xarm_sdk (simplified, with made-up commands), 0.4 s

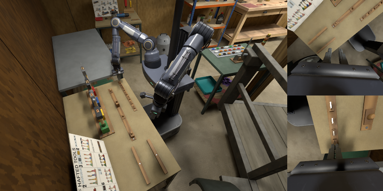R 364 -299 784, 0 0 -100, 100 -1 0, 2. L 375 426 1085, 12 -12 -99, -71 -71 0, 23. Base. Camera 622 800 1746, -30 -60 -74, -89 45 -1
right.set_servo_cartesian([363.6, -298.8, 783.9, -180.0, 0.0, 89.7])
right.set_gripper_position(16)
left.set_servo_cartesian([375.1, 426.4, 1085.2, 179.8, -9.6, -44.9])
left.set_gripper_position(177)
base.move(0.0, 0.0, 0.0)

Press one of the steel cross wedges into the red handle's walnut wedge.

right.set_servo_cartesian([382.7, -294.2, 873.1, -179.7, -0.2, 83.2])
right.set_gripper_position(0)
left.set_servo_cartesian([375.0, 426.4, 1085.2, 179.8, -9.6, -44.9])
base.move(-0.1, 0.0, 0.0)
